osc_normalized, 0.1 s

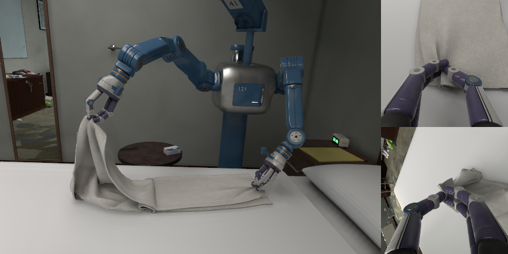R 678 -639 891, 29 -51 -81, -68 49 -55, 0, tips 0 -6 143, 12 7 145, -12 7 145. L 605 -47 626, 19 -62 -76, -98 -12 -14, 0, tips 0 3 145, 12 0 145, -12 -12 147. Camera 1496 -356 1101, -96 4 -27, 3 100 5

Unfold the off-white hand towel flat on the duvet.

[0.000, 0.000, 0.000, 0.000, 0.000, 0.000, 1.00, 0.000, 0.000, 0.000, 0.000, 0.000, 0.000, 0.000, 0.000, 0.000, 0.010, 0.021, 0.084, 0.000, 0.000, 0.000, 1.00, 0.000, 0.000, 0.000, 0.000, 0.000, 0.000, 0.000, 0.000, 0.000]
